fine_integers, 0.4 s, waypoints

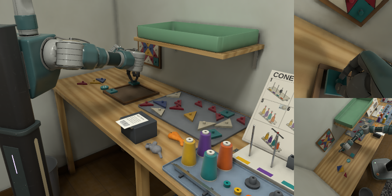R 689 -191 51, 2 -1 -100, 58 -82 2, 1, tips 15 35 124, 16 59 125, 6 43 68, -10 41 60, -22 40 54. Base. Camera -732 -727 558, 88 28 -39, 29 -96 -3
68931,-19085,5068,29783,9477,243,148,1514,3465,12371,1576,5882,12494,623,4344,6792,-971,4112,5974,-2163,4018,5418,0,0,0

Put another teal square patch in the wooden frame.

69094,-19058,3543,29662,9505,239,57,1501,3815,12302,1589,5571,12409,616,4352,6815,-982,4195,5937,-2128,4102,5381,-12,5,-1
